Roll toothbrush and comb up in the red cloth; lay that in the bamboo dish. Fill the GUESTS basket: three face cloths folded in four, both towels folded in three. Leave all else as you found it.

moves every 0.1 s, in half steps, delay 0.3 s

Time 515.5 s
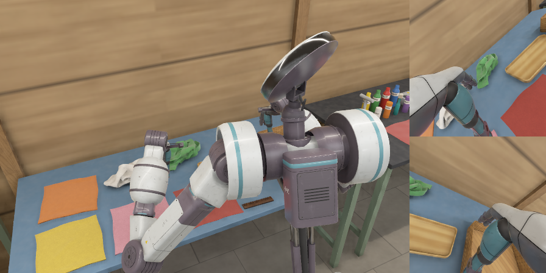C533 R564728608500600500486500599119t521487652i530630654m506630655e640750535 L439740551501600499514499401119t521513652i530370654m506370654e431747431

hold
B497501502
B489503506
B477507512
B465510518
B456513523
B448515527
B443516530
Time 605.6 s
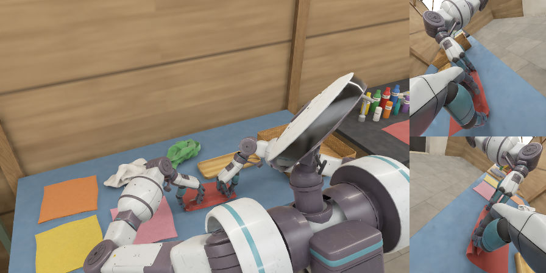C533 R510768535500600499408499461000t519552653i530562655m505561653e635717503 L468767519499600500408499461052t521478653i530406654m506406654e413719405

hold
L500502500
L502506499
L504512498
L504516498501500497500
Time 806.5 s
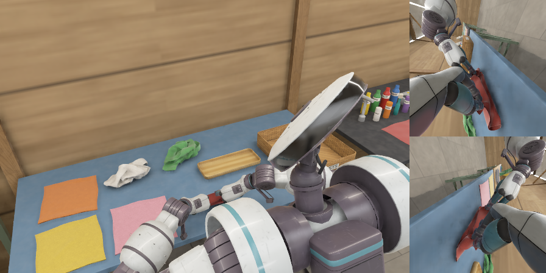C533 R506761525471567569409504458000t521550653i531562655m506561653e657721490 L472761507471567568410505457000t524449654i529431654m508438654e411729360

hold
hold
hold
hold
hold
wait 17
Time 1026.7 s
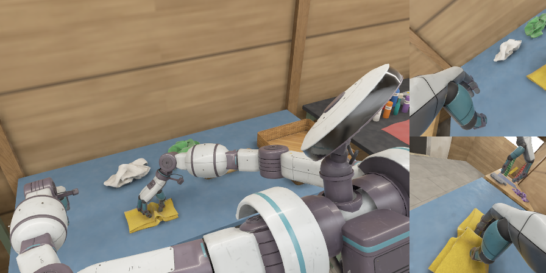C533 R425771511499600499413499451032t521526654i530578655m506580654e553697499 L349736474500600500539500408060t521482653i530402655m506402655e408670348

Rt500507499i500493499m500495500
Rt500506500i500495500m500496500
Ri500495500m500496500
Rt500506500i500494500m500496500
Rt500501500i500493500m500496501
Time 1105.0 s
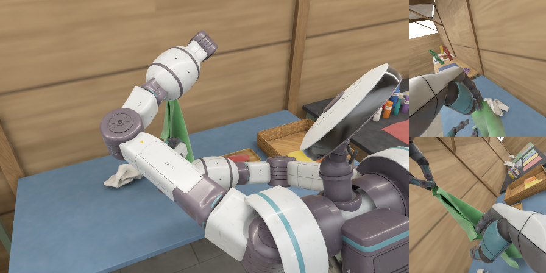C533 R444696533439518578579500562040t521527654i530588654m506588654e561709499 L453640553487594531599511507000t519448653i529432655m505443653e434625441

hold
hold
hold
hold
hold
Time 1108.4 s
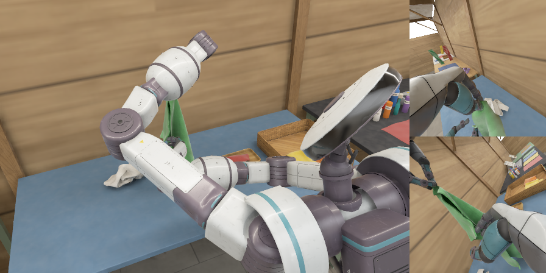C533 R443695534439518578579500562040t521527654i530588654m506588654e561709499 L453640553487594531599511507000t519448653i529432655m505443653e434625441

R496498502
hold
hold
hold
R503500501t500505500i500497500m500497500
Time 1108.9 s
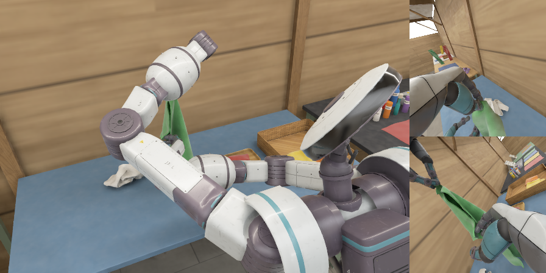C533 R441694535439518577579500562040t521527654i530588654m506588654e559707498 L453640553487594531599511507000t519448653i529432655m505443653e434625441

R503500503t500507500i500496500m500495500
R504500505i500496500
R504500505t500505500i500496500m500495500
R506500504t500505500i500496500m500495500
R506498504t500505500i500496500m500495500e505494507
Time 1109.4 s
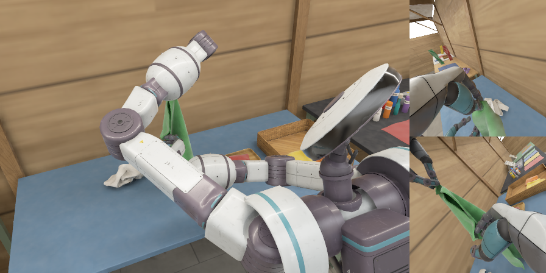C533 R441694536439518577579500562032t521532654i530585654m506584654e559708498 L453640553487594531599511507000t519448653i529432655m505443653e434625441

R506498504t500505500i500496500m500495500
Rt500505500i500496500m500495500
R503502503t500505500i500496500m500495500
R503500503t500505500i500496500m500495500
Rt500505500i500496500m500495500
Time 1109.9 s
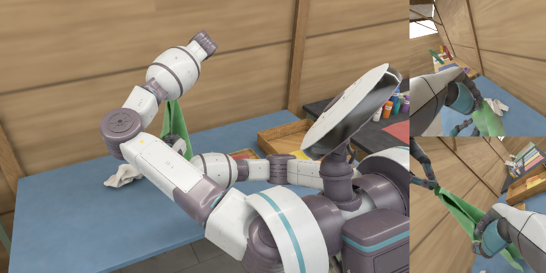C533 R443694537439518577579500562018t522539654i530579654m506577654e561707500 L453640553487594531599511507000t519448653i529432655m505443653e434625441

Rt500505500i500495500m500495500
Rt500505500i500495500m500495500
Rt500506500i500495500m500495500
Rt500506500i500495500m500495500
Rt500506500i500495500m500495500
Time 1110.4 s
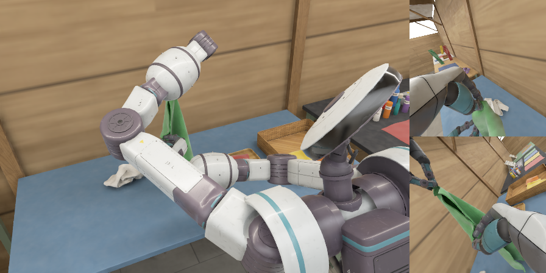C533 R443694537439518577579500562004t522547654i530573655m506569655e561707500 L453640553487594531599511507000t519448653i529432655m505443653e434625441

Rt500505499i500494500m500495500
Ri500493499
Ri500493499
Rt501515495i500491496m500496497
Rt503528489i499483492m501492495
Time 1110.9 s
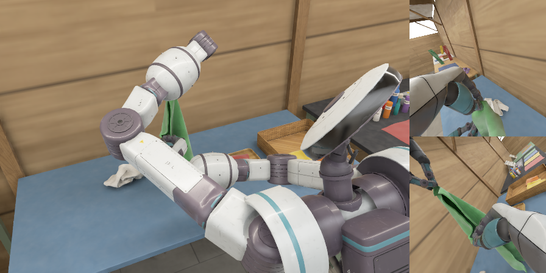C533 R443694537439518577579500562000t522552654i530567656m506563655e561707500 L453640553487594531599511507000t519448653i529432655m505443653e434625441

Rt505538483i499477489m501489494
Rt505536483i498477489
Ri499477489
hold
hold
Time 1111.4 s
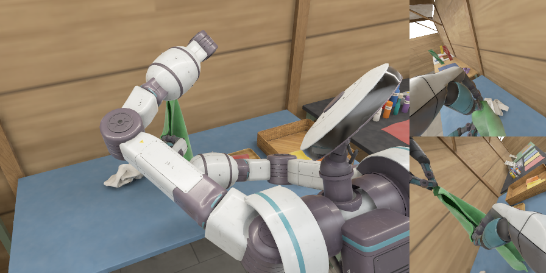C533 R443694537439518577579500562000t520555653i529566655m506561654e561707500 L453640553487594531599511507000t519448653i529432655m505443653e434625441

hold
hold
hold
hold
hold
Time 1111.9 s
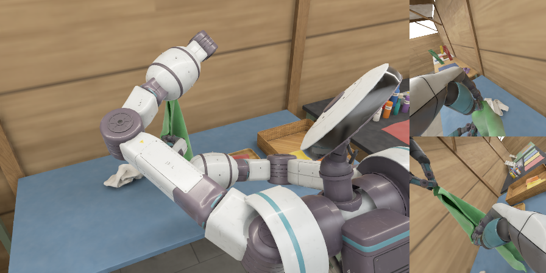C533 R443694537439518577579500562000t520555653i531565655m506560654e561707500 L453640553487594531599511507000t519448653i529432655m505443653e434625441

hold
hold
hold
hold
hold
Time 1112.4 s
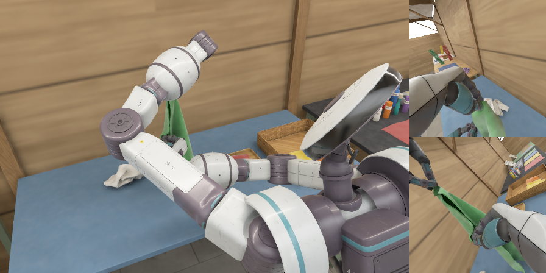C533 R443694537439518577579500562000t520555653i531565655m506560654e561707500 L453640553487594531599511507000t519448653i529432655m505443653e434625441

hold
hold
hold
hold
hold
hold
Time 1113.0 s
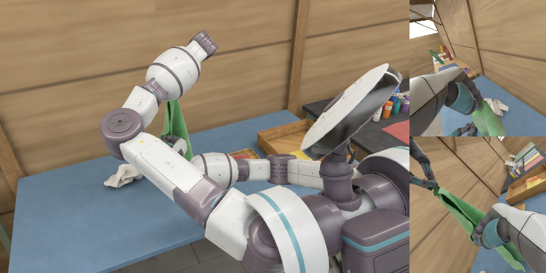C533 R443694537439518577579500562000t520555653i531565655m506560654e561707500 L453640553487594531599511507000t519448653i529432655m505443653e434625441

hold
hold
hold
hold
hold
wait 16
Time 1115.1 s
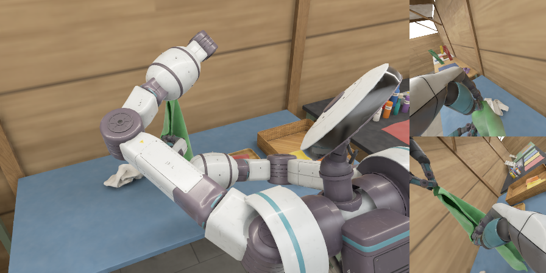C533 R443694537439518577579500562000t520555653i531565655m506560654e561707500 L453640553487594531599511507000t519448653i529432655m505443653e434625441

hold
Rt505533484
Rt504523490i498486494m501497497
Rt502496498i500508500m500513501
Rt501476500i501523500m500524501
Rt501469500i500522500m500525501
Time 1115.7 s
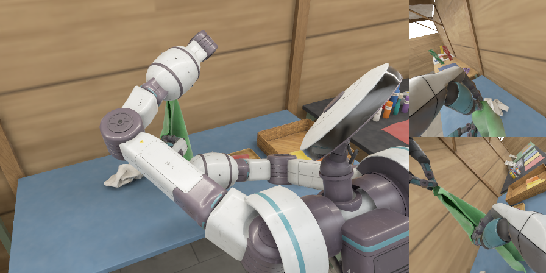C533 R443694537439518577579500562000t520555653i531565655m506560654e561707500 L453640553487594531599511507000t519448653i529432655m505443653e434625441

Ri499520500m500515500
Rt500486500m500511499
Rm500506500
Rm500505500
hold
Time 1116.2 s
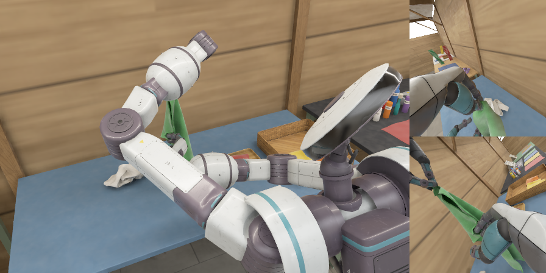C533 R443694537439518577579500562041t522527653i530590655m506586654e561707500 L453640553487594531599511507000t519448653i529432655m505443653e434625441

hold
hold
hold
hold
hold
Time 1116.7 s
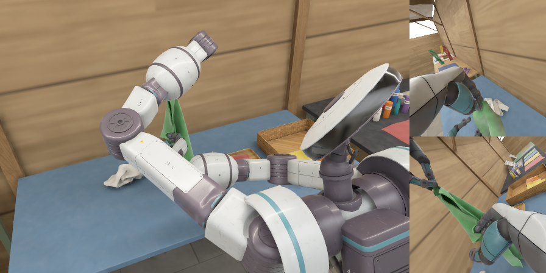C533 R443694537439518577579500562048t522524653i530592655m506592654e561707500 L453640553487594531599511507000t519448653i529432655m505443653e434625441

hold
hold
hold
hold
hold
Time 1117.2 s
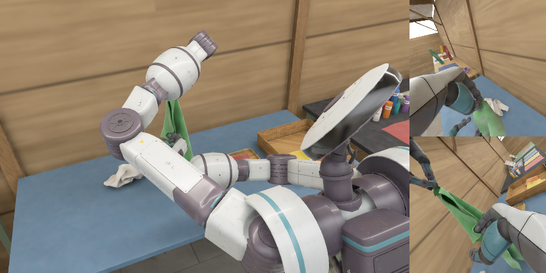C533 R443694537439518577579500562048t522524653i530592655m506592654e561707500 L453640553487594531599511507000t519448653i529432655m505443653e434625441

hold
hold
hold
hold
hold
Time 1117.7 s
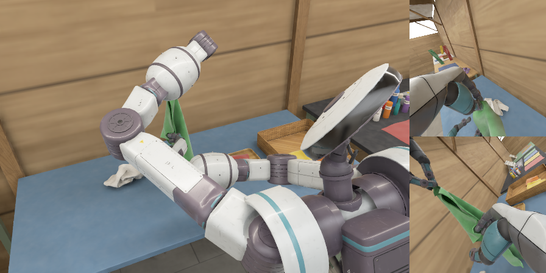C533 R443694537439518577579500562048t522524653i530592655m506592654e561707500 L453640553487594531599511507000t519448653i529432655m505443653e434625441

R498502496
R499504492
R500504489502502499500
R501504487
R502506486
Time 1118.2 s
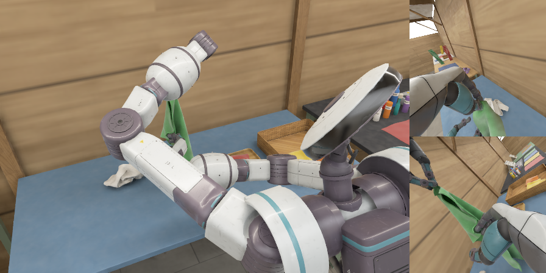C533 R443694537439518577579500562048t522524653i530592655m506592654e561707500 L453640553487594531599511507000t519448653i529432655m505443653e434625441

R507506486
R511504491
R514502496
R516500502e514500511
R517500504e514498511
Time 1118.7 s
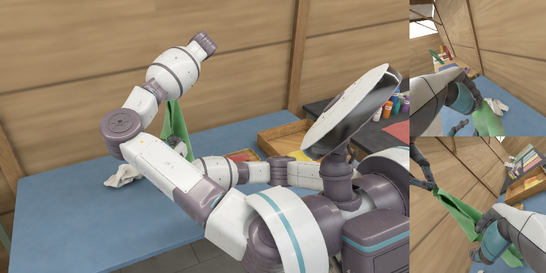C533 R444695533440517578579499561048t522524653i530592655m506592654e561709499 L453640553487594531599511507000t519448653i529432655m505443653e434625441

R514500502
R512500503
R511500504
R508500503
hold
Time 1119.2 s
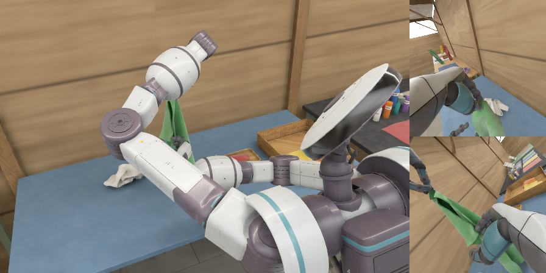C533 R448695533440517578579499561048t522524653i530592655m506592654e564709501 L453640553487594531599511507000t519448653i529432655m505443653e434625441

hold
hold
hold
hold
hold
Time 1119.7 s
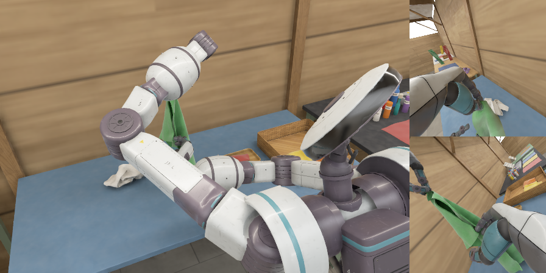C533 R450696534440517578579499561048t522524653i530592655m506592654e566710501 L453640553487594531599511507000t519448653i529432655m505443653e434625441

hold
hold
hold
R501504497
R503510497
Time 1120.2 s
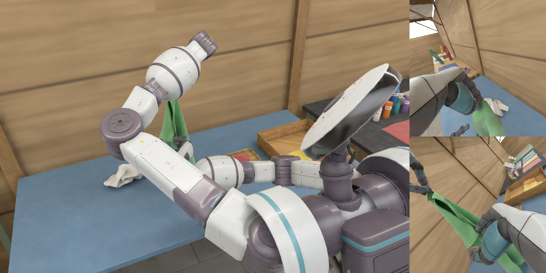C533 R450696534440517578579499561048t522524653i530592655m506592654e566710501 L453640553487594531599511507000t519448653i529432655m505443653e434625441

R503514497
R502518495499498503500
R500520496
R499522498500500500500e502506499
R496522500e499502498
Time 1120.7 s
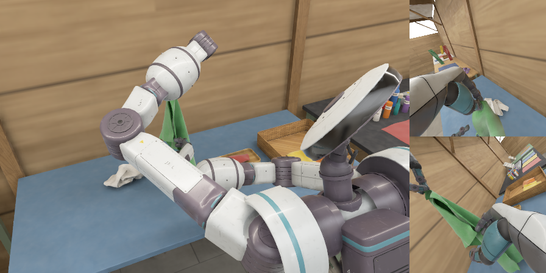C533 R450698533440517578579500561048t522524653i530592655m506592654e566711501 L453640553487594531599511507000t519448653i529432655m505443653e434625441

R493522499
R492518497
R492516497
R493512499
R496508500
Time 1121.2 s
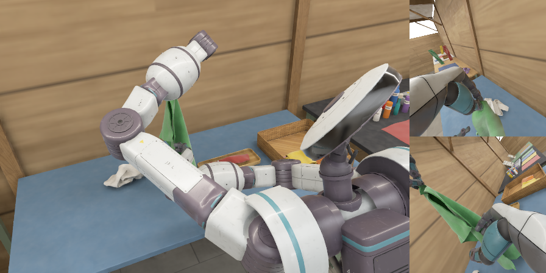C533 R449704533439517578579500562048t522524653i530592655m506592654e567714500 L453640553487594531599511507000t519448653i529432655m505443653e434625441

hold
hold
hold
hold
hold
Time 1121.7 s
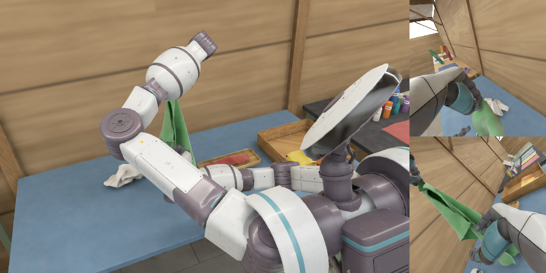C533 R448706532439517578579500561048t522524653i530592655m506592654e566715498 L453640553487594531599511507000t519448653i529432655m505443653e434625441

hold
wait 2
R496500500
R492502501
R488502503
R486502504
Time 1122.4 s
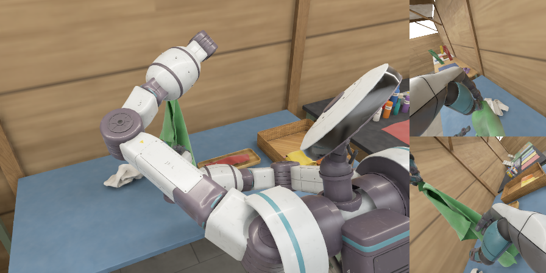C533 R448706532439517578579500561048t522524653i530592655m506592654e566715498 L453640553487594531599511507000t519448653i529432655m505443653e434625441

R486500508
R490500513e493490503
R494500516499500498500
R496500517
R499500518
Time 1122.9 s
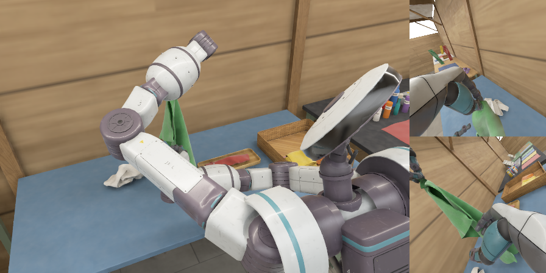C533 R445706534439517578579500561048t522524653i530592655m506592654e563714497 L453640553487594531599511507000t519448653i529432655m505443653e434625441

R505502515
R509500511
R513498510
R515496509
R514498507
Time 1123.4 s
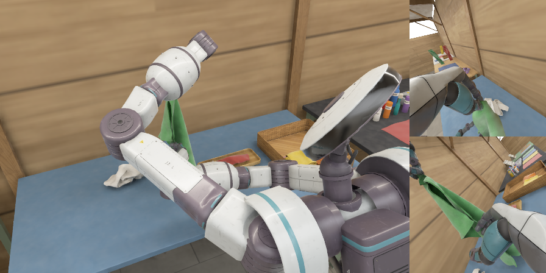C533 R444707538440518578579500561048t522524653i530592655m506592654e564713498 L453640553487594531599511507000t519448653i529432655m505443653e434625441

R511498504
R506498504
hold
hold
hold
